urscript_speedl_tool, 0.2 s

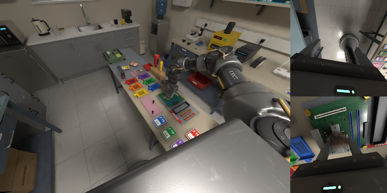R 210 636 565, 0 100 0, 52 0 -86, 57. L -549 263 156, 0 100 0, 92 0 39, 110. Base. Camera 701, 0 77 64, 100 0 0

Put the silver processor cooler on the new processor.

speedl(in_tool([0.000, 0.001, 0.021, 0.00, 0.00, 0.00]), a=5) # right
rq_move(140) # right
speedl(in_tool([0.000, 0.000, 0.000, 0.00, 0.00, 0.00]), a=5) # left
rq_move(0) # left
set_base([0.000, 0.000, 0.00])
